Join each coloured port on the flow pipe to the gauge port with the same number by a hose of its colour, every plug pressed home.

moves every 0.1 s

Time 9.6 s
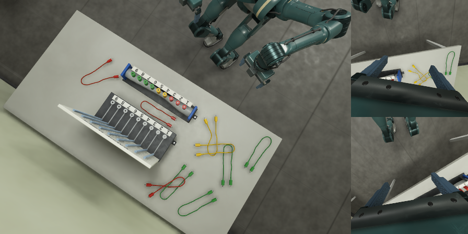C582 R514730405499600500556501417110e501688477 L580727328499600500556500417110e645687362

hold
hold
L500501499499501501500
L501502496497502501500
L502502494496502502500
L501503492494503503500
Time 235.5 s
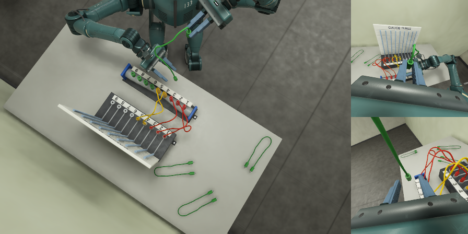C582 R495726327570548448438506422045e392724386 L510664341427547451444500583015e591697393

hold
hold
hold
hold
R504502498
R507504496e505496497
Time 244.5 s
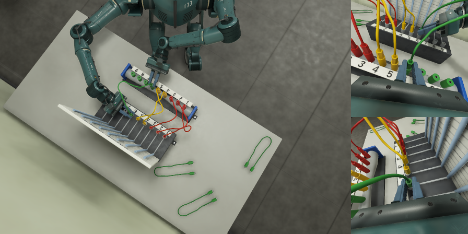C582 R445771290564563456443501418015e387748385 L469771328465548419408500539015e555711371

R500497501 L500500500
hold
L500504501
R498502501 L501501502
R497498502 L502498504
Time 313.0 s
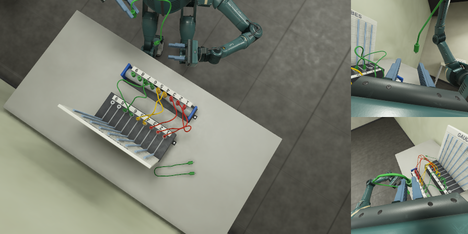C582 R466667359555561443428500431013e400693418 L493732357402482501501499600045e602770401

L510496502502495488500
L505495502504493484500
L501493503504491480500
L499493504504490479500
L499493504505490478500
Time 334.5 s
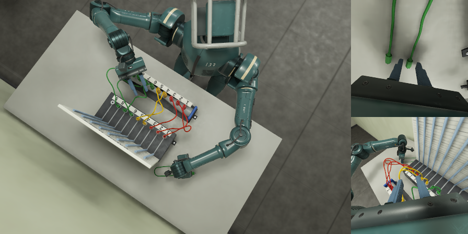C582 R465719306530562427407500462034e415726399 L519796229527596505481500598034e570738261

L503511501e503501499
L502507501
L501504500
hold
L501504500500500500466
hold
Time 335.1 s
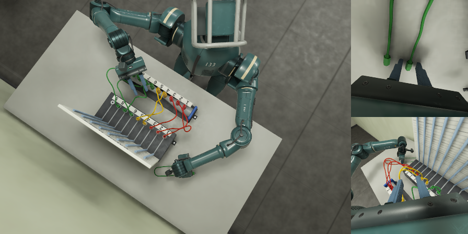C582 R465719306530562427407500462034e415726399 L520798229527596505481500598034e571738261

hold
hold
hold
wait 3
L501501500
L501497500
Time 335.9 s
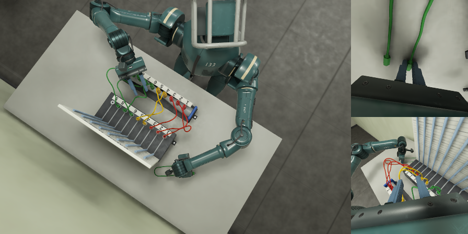C582 R465719306530562427407500462034e415726399 L520798229527596505481500598015e572738261

L502491500500500502500
L502484499499500505500
L502478499499500508500
L502474499498501511500
L503467498497501515500
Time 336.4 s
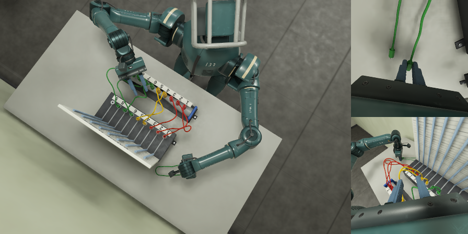C582 R465719306530562427407500462034e415726399 L521787229512599502482500598015e580734261

L505461498497501518500
L506456498497501521500
L506450499497501524500
L506447501496501527500
L505446503496501528500
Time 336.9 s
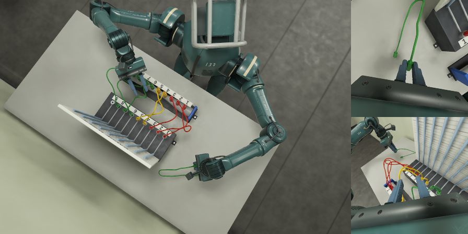C582 R465719306530562427407500462034e415726399 L524761229469595495484500599015e603731264

L503445506496502527500e538499513
L501443509496502526500
L499442513497501524500
L497442515497501523500
L494444518497502521500
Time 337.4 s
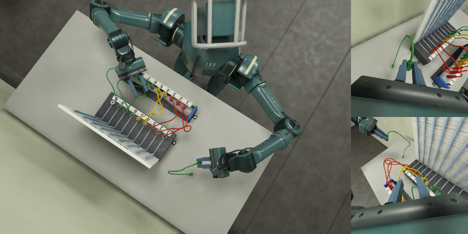C582 R465719306530562427407500462034e415726399 L524729235429570491487500599015e619731270

L491445521498502520500
L487446524498502518500
L484448527498502516500e499489503
L481450529498502514500
L481452529499501513500
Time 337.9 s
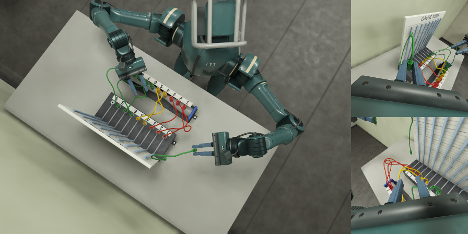C582 R465719306530562427407499462034e415726399 L516700250411545492491500600015e619726271

L479454529499501511500
L477456530499502509500
L475458531499502507500
L475459531500502506500e479475505
L477464529500501505500
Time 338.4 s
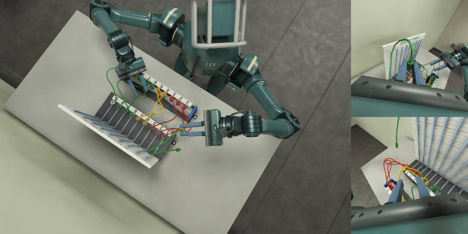C582 R465719306530562427407500462034e415726399 L504677267406532495494499600015e609715272

L479467526500501505500
L482472522
L485477518499501502500
L488482515499501502500
L491486512
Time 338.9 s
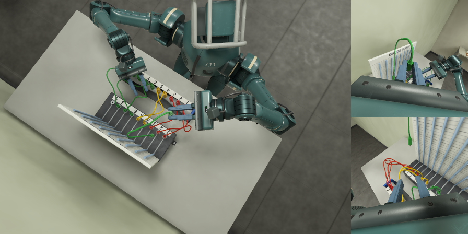C582 R465719306530562427407500462034e415726399 L495664278404528496496500600015e599705276

L494490508
L496494504
L498497502
hold
hold
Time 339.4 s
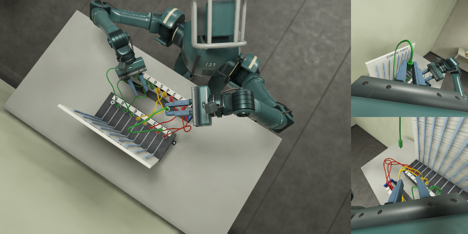C582 R465719306530562427407500462034e415726399 L494662280404528496496500600015e597703277

hold
hold
hold
hold
hold
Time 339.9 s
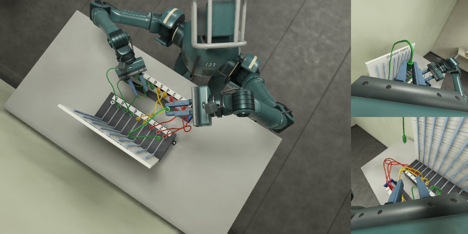C582 R465719306530562427407500462034e415726399 L494662280404528496496500600015e597703277

hold
hold
hold
hold
hold
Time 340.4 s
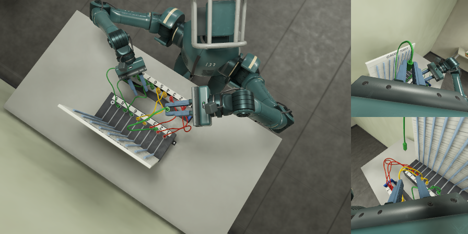C582 R465719306530562427407500462034e415726399 L494662280404528496496500600015e597703277

hold
hold
hold
hold
B499499501
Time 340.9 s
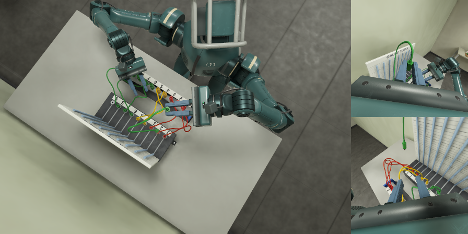C582 R465719306530562427407500462034e415726399 L494662279404528496496500600015e597703277

B497496503
B495493505
B493489507
B490486509
B488482512
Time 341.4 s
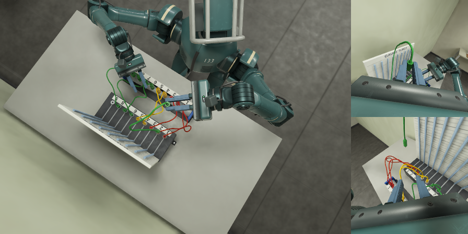C582 R464719310531562428408500460034e413726402 L494662284404528494493500600015e597703283

B486479514
B484476516
B482474518
B481472520
B480469521
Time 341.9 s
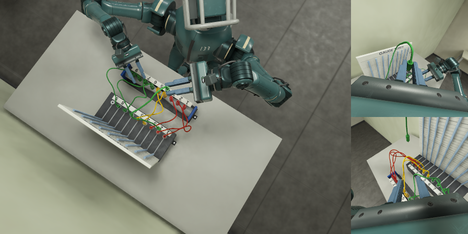C582 R462719321536562430411500454034e405726408 L494662297405528487487500599015e596703302

B479467522
B477465523
B475463525
B475462526
B475462526
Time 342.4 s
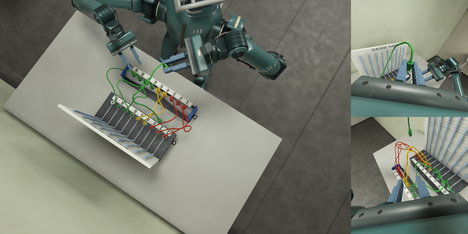C582 R458718335543562434416500446034e393726416 L491662314406528478477500597015e593703328

B475462526
B474460527
B474460527
B474461527
B474462527
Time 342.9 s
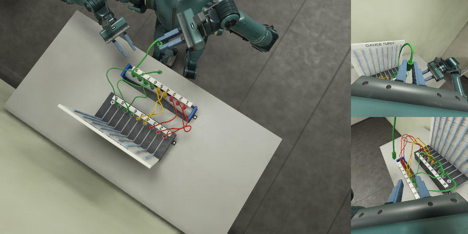C582 R452719350549562438422500437034e379726424 L487662332409528469468500595015e587703357

B475463525
B476463525
B477465524
B478467522
B479469521
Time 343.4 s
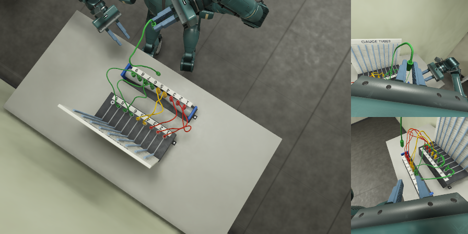C582 R445719363555562443428500430034e366726430 L482662348412528461459500591015e579703382

B481472519
B483475518
B485478515
B487480514
B489483512
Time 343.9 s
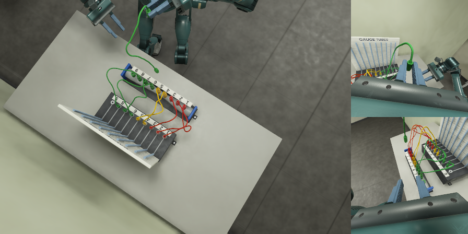C582 R440719371558562447433500426034e356726433 L478662359415528455454500589015e572703399

B491486509
B493490507
B495493505
B497497502
hold
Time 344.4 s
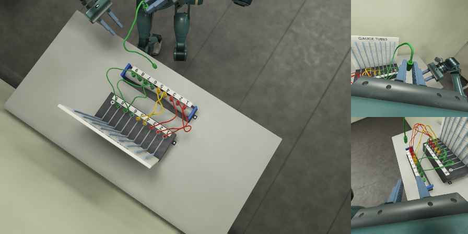C582 R438719373559562448434500425034e352726434 L476662362416528454452500588015e569703406

hold
hold
hold
hold
hold
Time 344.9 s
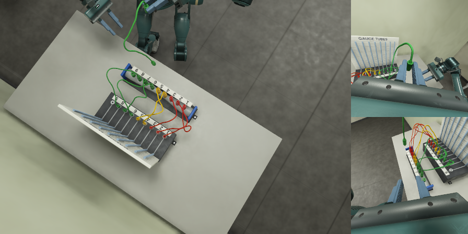C582 R438719373559562448434500425034e353726434 L476662362416528454452500588015e569703405

hold
hold
hold
hold
hold
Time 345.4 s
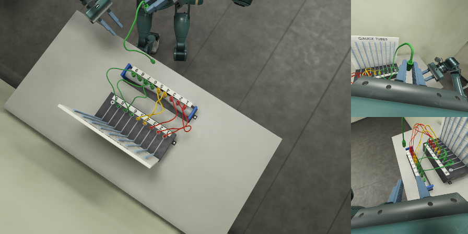C582 R438719373559562448434500425034e353726434 L476662362416528454452500588015e569703405

hold
hold
hold
hold
hold
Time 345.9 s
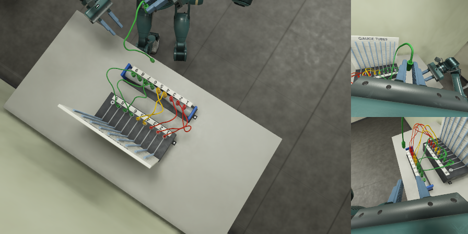C582 R438719373559562448434500425034e353726434 L476662362416528454452500588015e569703405

hold
hold
hold
hold
hold
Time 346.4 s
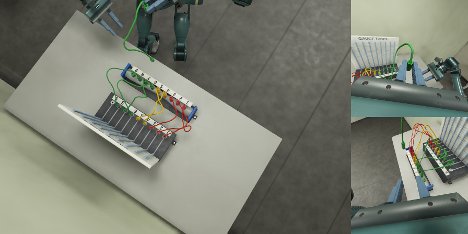C582 R438719373559562448434500425034e353726434 L476662362416528454452500588015e569703405

hold
hold
hold
hold
hold
hold
